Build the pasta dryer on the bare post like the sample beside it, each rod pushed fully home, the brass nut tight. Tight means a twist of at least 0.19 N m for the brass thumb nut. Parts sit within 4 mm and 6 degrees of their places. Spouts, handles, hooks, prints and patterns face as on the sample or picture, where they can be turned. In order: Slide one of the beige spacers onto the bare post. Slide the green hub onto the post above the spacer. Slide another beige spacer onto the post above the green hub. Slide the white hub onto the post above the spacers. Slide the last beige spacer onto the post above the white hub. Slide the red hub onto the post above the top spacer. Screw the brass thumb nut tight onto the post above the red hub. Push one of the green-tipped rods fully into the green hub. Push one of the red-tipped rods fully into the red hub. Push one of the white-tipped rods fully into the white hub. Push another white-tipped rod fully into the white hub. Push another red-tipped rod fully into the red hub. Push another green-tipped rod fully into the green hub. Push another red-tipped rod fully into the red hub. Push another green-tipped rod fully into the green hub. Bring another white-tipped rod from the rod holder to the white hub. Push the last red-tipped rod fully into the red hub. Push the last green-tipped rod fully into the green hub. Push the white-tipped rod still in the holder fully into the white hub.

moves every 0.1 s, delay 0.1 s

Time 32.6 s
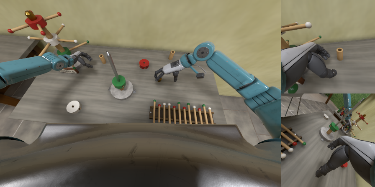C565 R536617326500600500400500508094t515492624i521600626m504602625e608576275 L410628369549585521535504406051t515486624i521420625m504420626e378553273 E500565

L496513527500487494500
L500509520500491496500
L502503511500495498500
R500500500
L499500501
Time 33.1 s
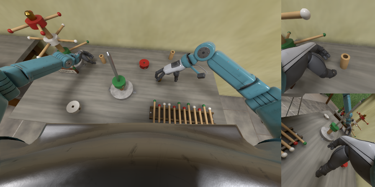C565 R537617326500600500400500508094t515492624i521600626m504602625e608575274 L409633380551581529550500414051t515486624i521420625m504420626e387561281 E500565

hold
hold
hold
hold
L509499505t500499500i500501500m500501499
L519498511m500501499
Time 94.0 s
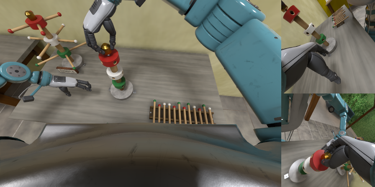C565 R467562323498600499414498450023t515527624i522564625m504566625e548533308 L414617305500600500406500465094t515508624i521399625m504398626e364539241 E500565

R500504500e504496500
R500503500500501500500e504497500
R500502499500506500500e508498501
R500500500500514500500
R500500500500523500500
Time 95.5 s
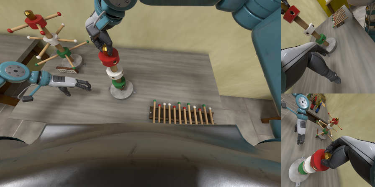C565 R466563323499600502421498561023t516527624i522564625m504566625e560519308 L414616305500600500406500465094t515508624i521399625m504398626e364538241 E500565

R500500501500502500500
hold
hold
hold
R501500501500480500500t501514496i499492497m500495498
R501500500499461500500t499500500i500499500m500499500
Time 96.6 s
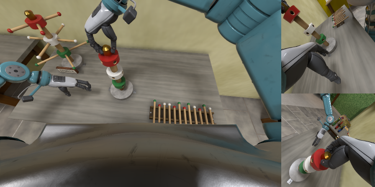C565 R467563323499600500400499490028t517525624i522568626m504568625e558529309 L414617305500600500406500465094t515508624i521399625m504398626e364539241 E500565

R500500498499455500500t499489500i499515499m500512500e460488494
R494498497501472500500i499513499m500509500e470483493
R489498494501490500500i499506500e483487495
R494500488t500498500e500493499
R498501483i500498500e510497501
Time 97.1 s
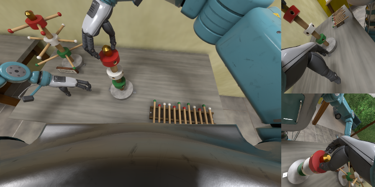C565 R465563322499600499424498435052t515514624i521582625m504580625e543526307 L414617305500600500406500465094t515508624i521399625m504398626e364539241 E500565

R490500479t501503500
R480500479t501505500i500499500
R475500489t499509500
R477500503t495510500
R485501514t494506500
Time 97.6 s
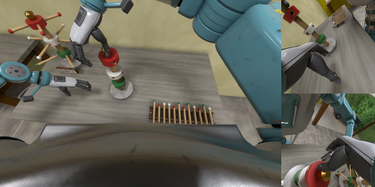C565 R458563313499600499424498435054t520512624i521580625m504580625e540525307 L414617305500600500406500465094t515508624i521399625m504398626e364539241 E500565

R495501520t494502500
R509501522t496498500
R520502521t497495500
R525502512t500491500
R524501499t504489501e530498508
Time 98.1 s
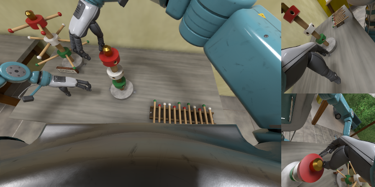C565 R458563322499600499424498435042t509523623i521580625m504580625e535526305 L415617305500600500406500465094t515508624i521399625m504398626e365539241 E500565

R516500487t507491501e527498507
R506500480t509496501
R491500478t508500500
R480500480
R476500489t502507500
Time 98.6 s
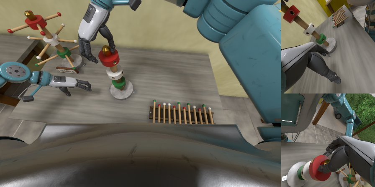C565 R463564316499600499424499435060t517505624i521580625m504580625e544526307 L414617305500600500406500465094t515508624i521399625m504398626e364539241 E500565

R477500502t497509500
R485500514t494508500
R495501520t492505500
R509501523t492501500
R520502521t494496500
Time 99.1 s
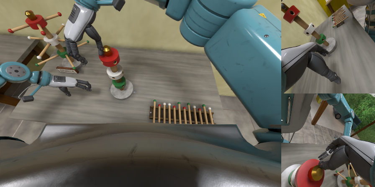C565 R455563318499600499424498435044t517521624i521580625m504580625e533526304 L414617305500600500406500465094t515508624i521399625m504398626e364539241 E500565

R526502513t498491501e523499507
R524502500t503489501
R517500487t507491501
R506500480t508495501
R492500478t508500501
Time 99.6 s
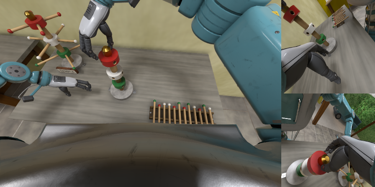C565 R464564320499600499424498435055t509510624i521580625m504580625e542526307 L414617305500600500406500465094t515508624i521399625m504398626e364539241 E500565

R480500480t507504500
R476500489t503509500
R477501501t497511500
R485501514t494508500
R495501521t492504500
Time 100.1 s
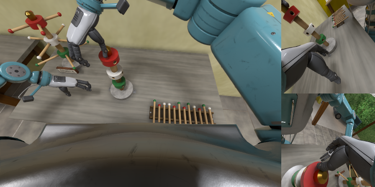C565 R456564314499600499423498436053t523513624i521580625m504580625e537526306 L414617305500600500406500465094t515508624i521399625m504398626e364539241 E500565

R509501523t492500500
R520502522t494495500e509498503
R526502513t498490500
R526502502t503486501
R522500500t506489501
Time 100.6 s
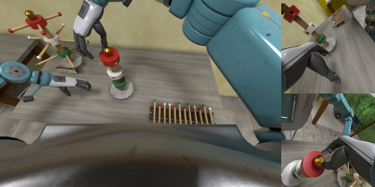C565 R460564322499600499424499435045t508520623i521580625m504580625e537525305 L415617305500600500406500465094t515508624i521399625m504398626e365539241 E500565

R517499503t508494501
R509500504t504500500
R503500503t502503500
hold
Rt500502500
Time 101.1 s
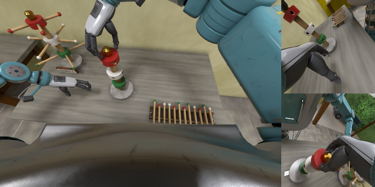C565 R467564323499600499424498435054t515511624i521580625m504580625e544526307 L414617305500600500406500465094t515508624i521399625m504398626e364539241 E500565

hold
hold
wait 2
R493501496
R488502492
R492501486
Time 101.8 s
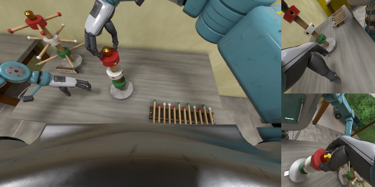C565 R466564323499600499424498435053t515513624i521580625m504580625e543526307 L414617305500600500406500465094t515508624i521399625m504398626e364539241 E500565

R497500481
R491500478t501504500
R480500479t501507500e490497497
R475500489t499510500e479497495
R476500500t495511500e476498493
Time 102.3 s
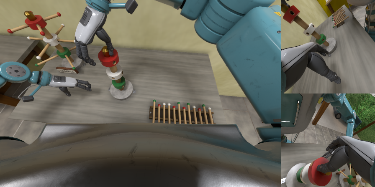C565 R461564314499600499423499436059t520506624i521580625m504580625e542526307 L414617305500600500406500465094t515508624i521399625m504398626e364539241 E500565

R482501502t491509500
R488501500t494503500
R491500510t499498500
R494499525t501496500
R510500531t501496500
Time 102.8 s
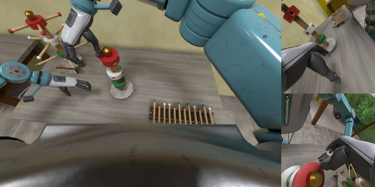C565 R452564315499600499424498435048t514517624i521580625m504580625e532526304 L414617305500600500406500465094t515508624i521399625m504398626e364539241 E500565

R528501528
R538500513
R536499497e550499514
R522499493
R507499496
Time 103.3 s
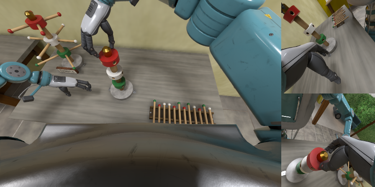C565 R465564324498600499424498435051t515514624i521580625m504580625e541526307 L414617305500600500406500465094t515508624i521399625m504398626e364539241 E500565

R500500499
hold
hold
hold
hold
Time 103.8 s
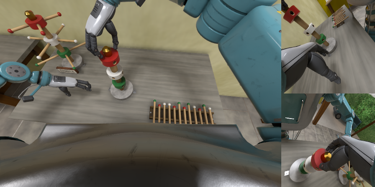C565 R467564324499600499424498435051t515514624i521580625m504580625e544526307 L414617305500600500406500465094t515508624i521399625m504398626e364539241 E500565

Rt500503500i500497500m500497500
Rt500509500i500491500m500491500
R499500499t500512500i500488500m500488500
Rt500511500i500487500m500488500
R500500500t500510500i500494500m500495500
Rt500499500i500495500m500495500
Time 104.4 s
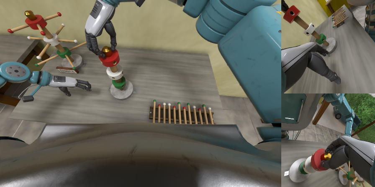C565 R467564323499600499424498435029t515524624i521568626m504569626e544526307 L414617305500600500406500465094t515508624i521399625m504398626e364539241 E500565

Rt501513496i499490497m500495498
Rt503528489i499480492m500489495
Rt505539482i499474488m501486493
hold
Rt505539482i497474489m501484494
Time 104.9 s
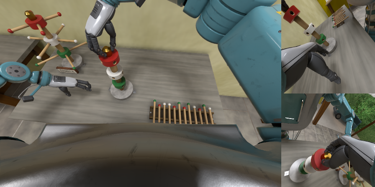C565 R467564323499600499424498435022t516528624i525563625m504566625e544526307 L414617305500600500406500465094t515508624i521399625m504398626e364539241 E500565

Rt504538482
Rt504536484i494477490m500485494
R500499500t504532487i495479492m500486495
Rt503528489i497481493m500488495
Rt503526491i498482494m500489496
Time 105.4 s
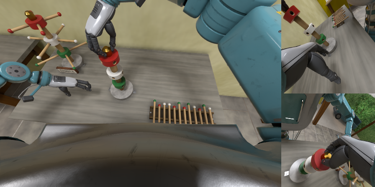C565 R467564323499600499424498435022t515528624i521564625m504566625e544526307 L414617305500600500406500465094t515508624i521399625m504398626e364539241 E500565

Rt503523492i499484494
Rt503522493i498485495m500490497
R500499501500501500500t503521493i499486495
R500499500500506500500t503520494m501491497
R499499500500511500500
R499499501501518500500t503521493
R500499501501523500500t504523492i498486495m500490496
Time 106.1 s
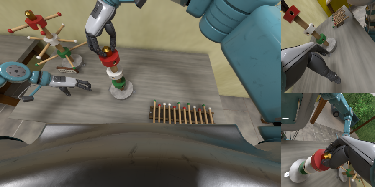C565 R467564323499600499419498441023t514527624i522564625m504566626e547526308 L414617305500600500406500465094t515508624i521399625m504398626e364539241 E500565

R500499501500526500500t504525492i498484495
R499499501500527500500t504527491i498483494m500489496e522485499
R499499502500527501500t505528490i498482494
R500499502500526501500t506527491i498483494
R500499503500526500500t506526491i499485494
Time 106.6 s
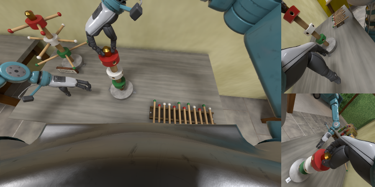C565 R466564323498600500401498483023t513527624i522563625m504566626e558521308 L414617305500600500406500465094t515508624i521399625m504398626e364539241 E500565

R500499503500527500500t507524492i499486495e506472493
R500499503500527500500t508523493m501490496
R500499504501527500500t509522493i498488496
R500499504501528500500m500489496e492466487
R501499504500528500500t511521493i498489496e488466485
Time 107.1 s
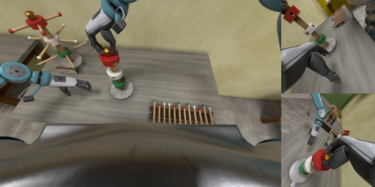C565 R466565323498600500404498529023t510527624i522562625m505567626e561508305 L414617305500600500406500465094t515508624i521399625m504398626e364539241 E500565

R501499504500527500500t511522493
R501499505500528499500
R502499505501528499500t515524492i498489496
R503499505501528499500e482488491
R503499505501529499500t518525492i498489496m500487495e486498497
